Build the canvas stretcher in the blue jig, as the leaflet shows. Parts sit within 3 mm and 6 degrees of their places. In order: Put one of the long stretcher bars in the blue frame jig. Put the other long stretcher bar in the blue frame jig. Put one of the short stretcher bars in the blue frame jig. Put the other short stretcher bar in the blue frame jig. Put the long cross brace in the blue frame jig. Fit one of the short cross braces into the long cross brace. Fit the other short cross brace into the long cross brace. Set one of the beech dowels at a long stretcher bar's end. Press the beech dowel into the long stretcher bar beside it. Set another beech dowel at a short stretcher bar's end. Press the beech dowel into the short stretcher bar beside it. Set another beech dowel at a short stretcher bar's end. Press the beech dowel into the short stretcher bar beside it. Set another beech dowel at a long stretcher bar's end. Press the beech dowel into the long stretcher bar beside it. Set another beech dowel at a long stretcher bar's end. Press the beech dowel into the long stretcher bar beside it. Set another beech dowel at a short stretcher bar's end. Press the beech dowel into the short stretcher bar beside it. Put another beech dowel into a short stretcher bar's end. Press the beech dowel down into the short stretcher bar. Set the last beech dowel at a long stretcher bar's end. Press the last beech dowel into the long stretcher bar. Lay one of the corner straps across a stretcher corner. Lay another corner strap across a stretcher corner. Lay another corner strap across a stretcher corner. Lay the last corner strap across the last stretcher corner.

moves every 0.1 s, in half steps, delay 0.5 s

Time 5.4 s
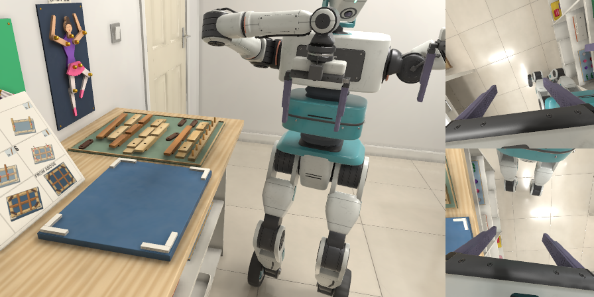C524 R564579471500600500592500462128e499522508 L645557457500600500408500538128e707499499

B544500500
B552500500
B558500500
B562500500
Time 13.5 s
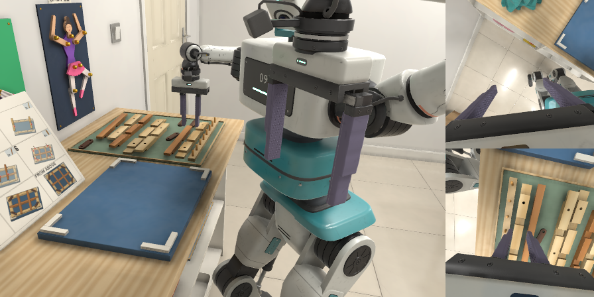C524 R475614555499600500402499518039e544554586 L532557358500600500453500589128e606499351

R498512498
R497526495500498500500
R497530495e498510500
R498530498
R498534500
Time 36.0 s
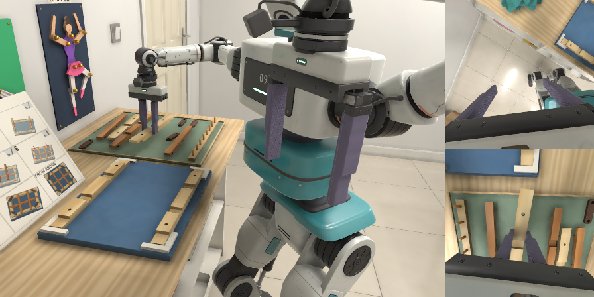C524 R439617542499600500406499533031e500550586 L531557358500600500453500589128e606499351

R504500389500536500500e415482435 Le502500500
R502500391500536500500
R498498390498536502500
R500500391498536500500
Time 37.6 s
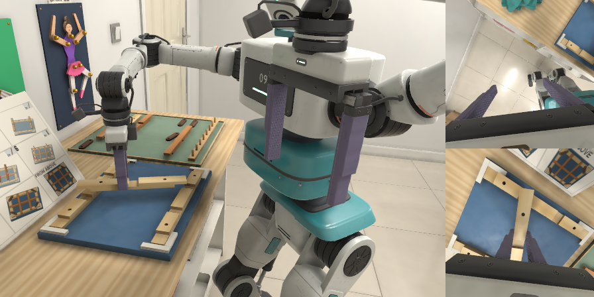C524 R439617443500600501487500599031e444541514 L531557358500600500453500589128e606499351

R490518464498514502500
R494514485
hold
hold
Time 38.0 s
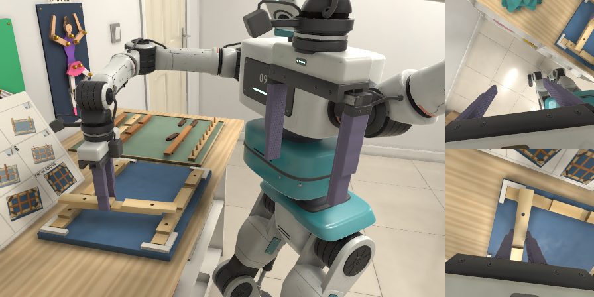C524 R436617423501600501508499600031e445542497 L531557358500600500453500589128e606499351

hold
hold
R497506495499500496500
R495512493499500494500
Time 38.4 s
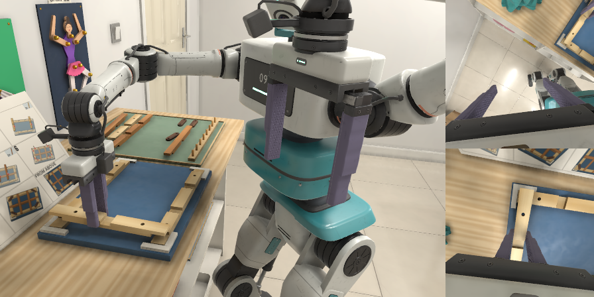C524 R435620414500600500520500598031e448545487 L531557358500600500454500589128e606499351

R499514496499500494500
R500512498
R500512500
R500514500
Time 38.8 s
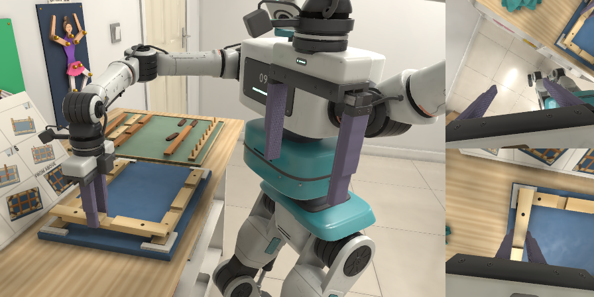C524 R435620414500600500519500598031e448545488 L531557358500600500453500589128e606499351

R500514500
R500510500
hold
R500500500
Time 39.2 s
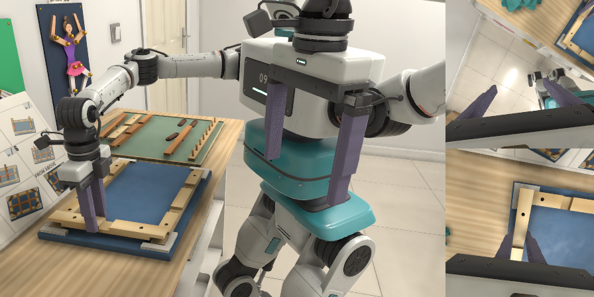C524 R434623413504600499520500598031e448547486 L531557358500600500453500589128e606499351

R500500500
hold
R500500500500500500512
hold
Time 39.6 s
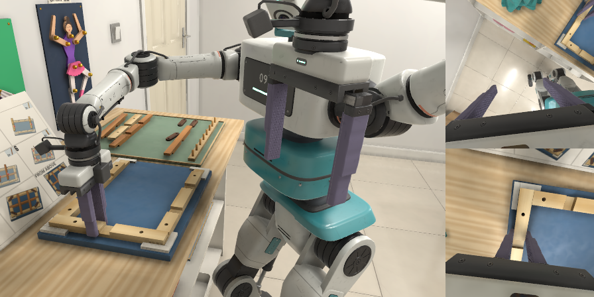C524 R434626413504600499519500598031e448548486 L531557358500600500453500589128e606499351

hold
hold
hold
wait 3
R500482500
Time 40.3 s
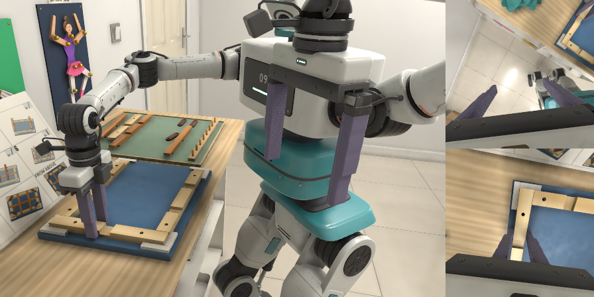C524 R434626413503600499519500598043e448548486 L531557358500600500453500589128e606499351

R501464506500498500500
R500460535500490500500
R501468567500482500496
R501482591500476500500
R505496604500472500500
R504500608502472500500
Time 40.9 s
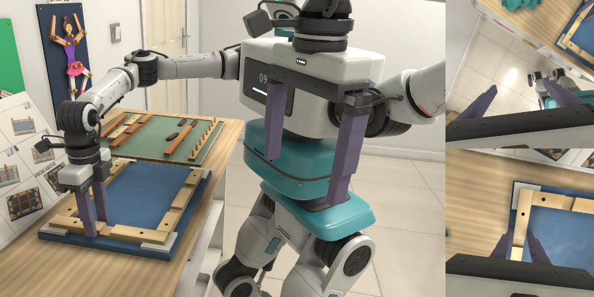C524 R434623413503600499519500598043e448548486 L531557358500600500453500589128e606499351

R504500608502472500500
R505502606502472500500
R504502608502472498500
R504500608502472498500
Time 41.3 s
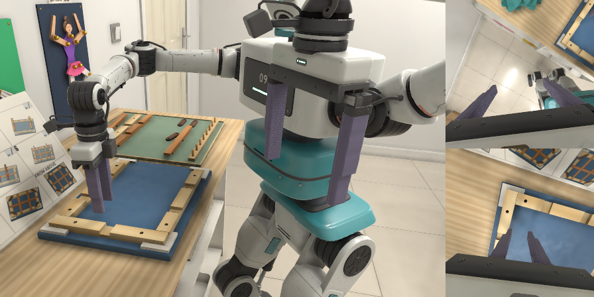C524 R434618428503600499505501600039e445544500 L531557358500600500454500589128e606499351

R503500606502472500500e531498596
R503500606500472500500e539494594
R500500608500472498500
R498500607502472498500
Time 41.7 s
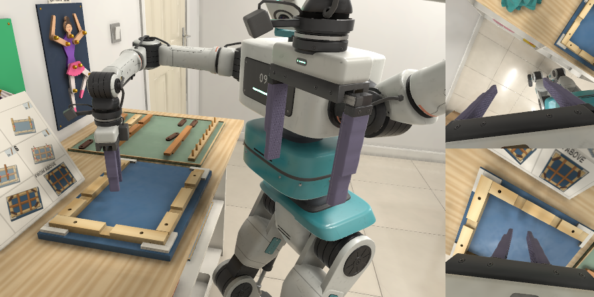C524 R435618452502600500483501599039e445543523 L531557358500600500453500589128e606499351

R496500607502470500500
R494500607502470500500
R492500606502472500500
R489502606500472500500
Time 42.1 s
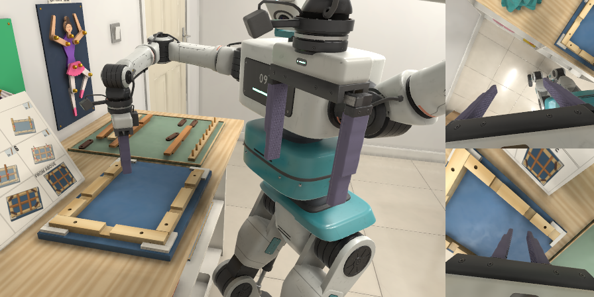C524 R436618476502600500462501593039e452543546 L531557358500600500453500589128e606499351

R487502605500472500500
R483500605502472500500
R479500604502472500500
R475500603500470500500
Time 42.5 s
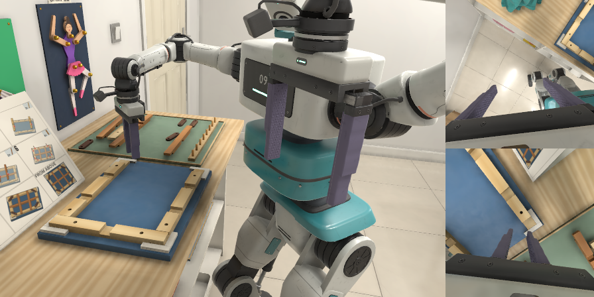C524 R435618499501600501443500582039e465545565 L531557358500600500453500589128e606499351

R471500603500470500500
R467500602502472500500
R461500599502472502500
R458500596500470502500
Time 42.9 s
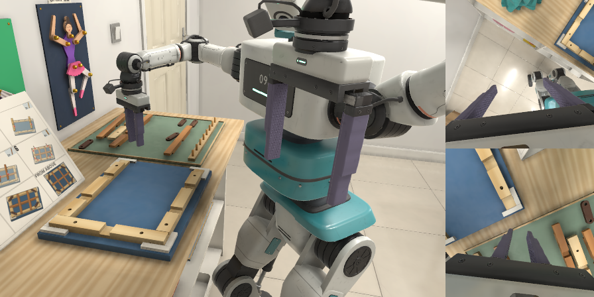C524 R431618522501600501427500568039e479548577 L531557358500600500453500589128e606499351

R454500596500470500500
R448500593502472500500
R445500588502472502500
R446506578502474502500
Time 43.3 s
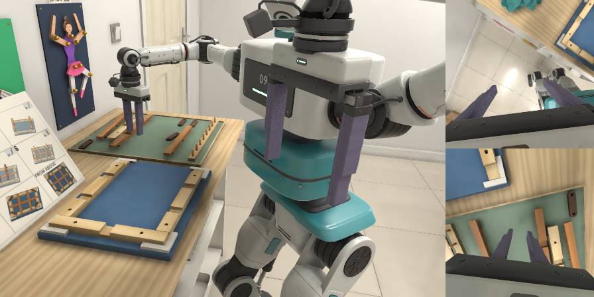C524 R423618548500600500413500549039e490549583 L531557358500600500453500589128e606499351

R453516563502476500500
R465524541502482500500
R481528519502488502500
R493520507502492502500
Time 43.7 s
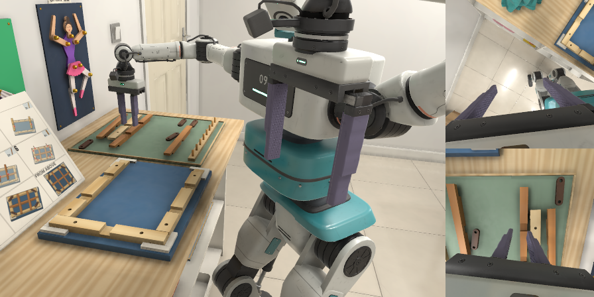C524 R414618566501600500405501532039e488548582 L531557358500600500453500589128e606499351

hold
R498500500500500500500
hold
hold
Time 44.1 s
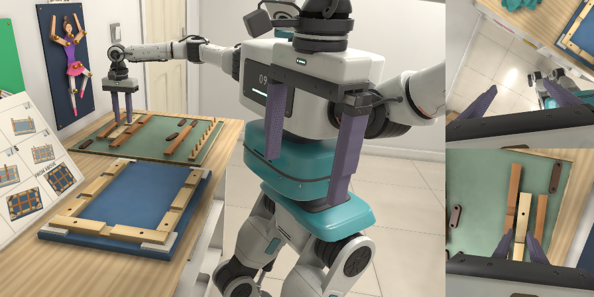C524 R405622578501600500401501517039e480548578 L531557358500600500454500589128e606499351

R500500498
hold
hold
R500500500502500511500
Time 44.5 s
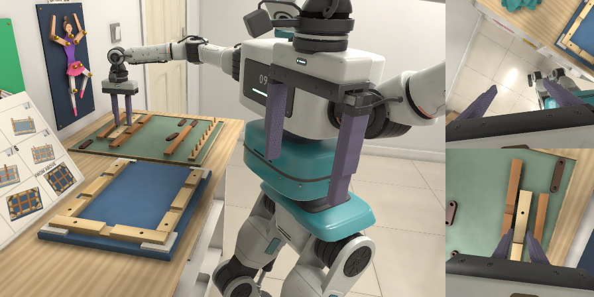C524 R405623579500600500401500514039e480548577 L531557358500600500453500589128e606499351

R500498500503500521500
R500496502504500527500
R498496502505500531500
R498496500505500533500
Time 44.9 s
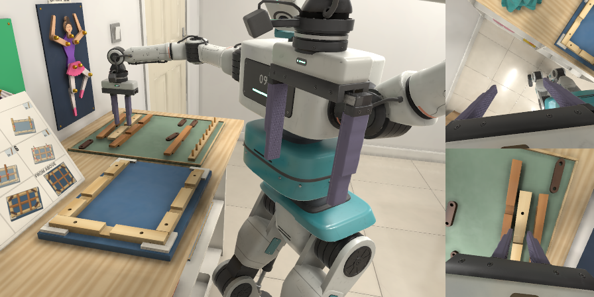C524 R405623578500600500401500514039e480548577 L531557358500600500453500589128e606499351

R500496498503500533500
R500494498503500529500
R500496500502500523500
R498504500502500512500
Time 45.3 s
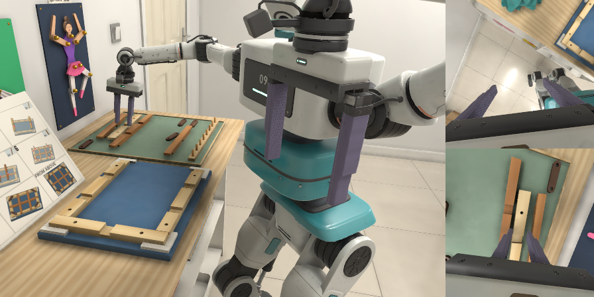C524 R405623579484599503402484514039e488548582 L531557358500600500454500589128e606499351

R500510500
R500514500
R500512500
R502508500
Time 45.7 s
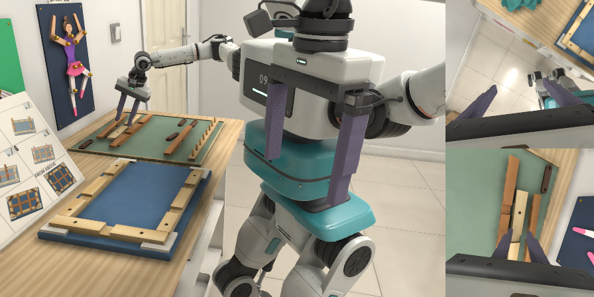C524 R404622578461592506409461513039e502547587 L532557358500600500453500589128e606499351

R504502499
R506502499
R508502499
hold
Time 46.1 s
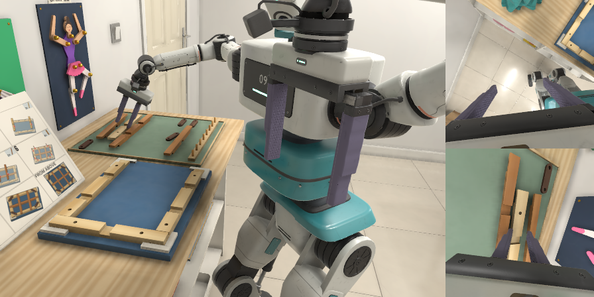C524 R404624578458591506410458513039e505547588 L531557358500600500453500589128e606499351

R502500500
R500492500
R498482500
R498482500498500489500
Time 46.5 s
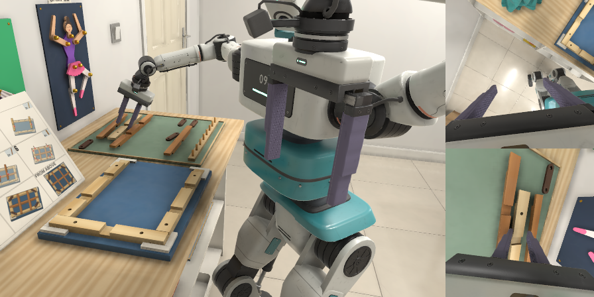C524 R405624578458591506410458513039e506547588 L531557358500600500453500589128e606499351

R500488500496500477500
R498498500495500469500
R496506501496500465500
R496508501495500467500
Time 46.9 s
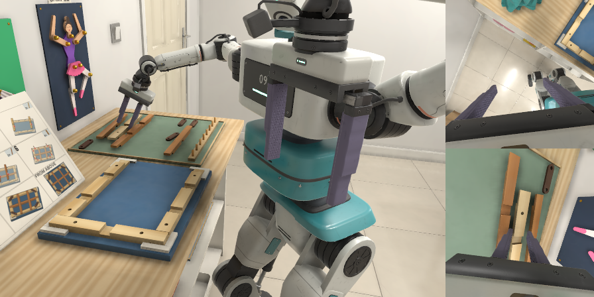C524 R406623578458591506410458513039e506547588 L531557358500600500454500589128e606499351

R498508500495500469500
R498508500496500473500
R498506500499500482500
R500502500500500490500
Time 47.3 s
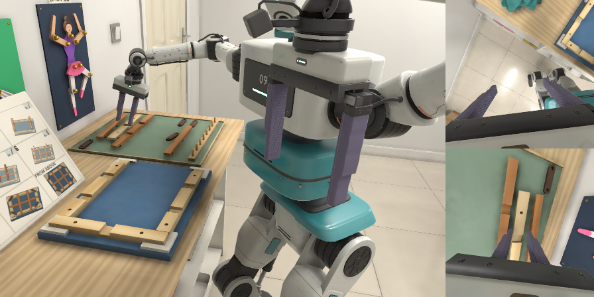C524 R405622578479598503403479514039e494547584 L531557358500600500453500589128e606499351

R500500502
hold
hold
hold
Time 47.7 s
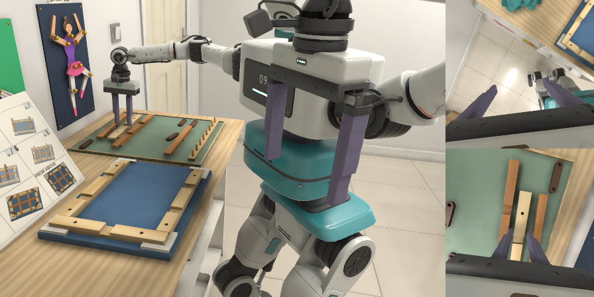C524 R405623578499600500401499514039e481548578 L531557358500600500453500589128e606499351

R500510500
R500520500
R500526500
R500526500
R500520500
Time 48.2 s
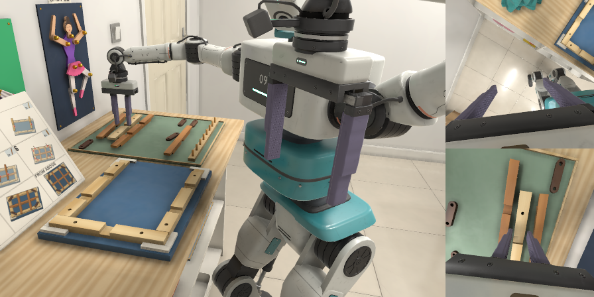C524 R405623578500600500401500514039e479548577 L531557358500600500454500589128e606499351

R500512500
hold
hold
R500500500500500500461
